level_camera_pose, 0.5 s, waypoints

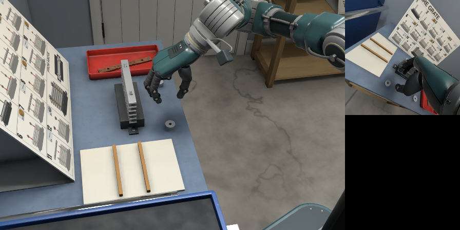R 22 674 724, -1 100 1, -98 -1 -20, 37, tips 15 21 125, 24 73 125, 7 73 126, -10 41 66, -21 39 60. Camera 782, 3 72 70, 100 -5 0
R506669431499600501402499480037t500500500i500500500m500500500r500500500l500500500

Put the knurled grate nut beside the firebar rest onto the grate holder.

R507691430500600500402500480037
